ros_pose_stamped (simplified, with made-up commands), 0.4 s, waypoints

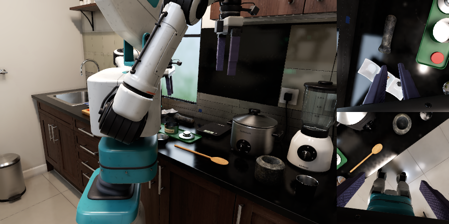R 372 29 432, 0 0 -100, 0 -100 0, 128. L 230 696 207, 13 8 -99, -39 -91 -12, 26. Base. Camera 125 -754 511, 6 96 -29, 100 -6 2
right_pose: {position: {x: 0.3715, y: 0.0295, z: 0.4324}, orientation: {x: -1.000, y: 0.000, z: 0.000, w: 0.001}}
right_gripper: {position: 0.1280}
left_pose: {position: {x: 0.2302, y: 0.6963, z: 0.2071}, orientation: {x: -0.976, y: 0.205, z: -0.053, w: 0.052}}
left_gripper: {position: 0.0260}
base: {forward: 0.0000, left: 0.0000, turn_left: 0.000}

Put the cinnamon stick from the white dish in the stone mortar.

right_pose: {position: {x: 0.3715, y: 0.0294, z: 0.4324}, orientation: {x: -1.000, y: 0.000, z: 0.000, w: 0.001}}
left_pose: {position: {x: 0.1930, y: 0.7564, z: 0.1583}, orientation: {x: -0.997, y: -0.078, z: -0.025, w: 0.017}}
